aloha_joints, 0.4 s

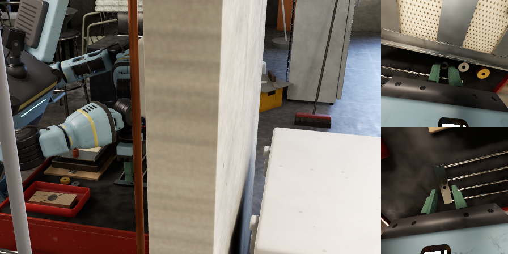R joints 127 31 -88 80 -84 97 -130, 584 -181 38, 1 0 -100, -1 100 0, 36. L joints 138 22 -103 98 108 -82 72, 489 65 18, -1 -1 -100, 0 100 -1, 20. Torso joints 386. Base. Camera 1052 -1462 798, -20 89 -40, 98 22 1
[2.408, 0.386, -1.798, 1.708, 1.883, -1.430, 1.264, 0.18, 2.221, 0.536, -1.541, 1.403, -1.460, 1.693, -2.274, 0.33, 0.386, 0.000, 0.000, 0.000]

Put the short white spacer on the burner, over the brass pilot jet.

[2.427, 0.389, -1.780, 1.702, 1.902, -1.455, 1.260, 0.13, 2.221, 0.537, -1.541, 1.404, -1.460, 1.693, -2.273, 0.33, 0.386, 0.000, 0.000, 0.000]
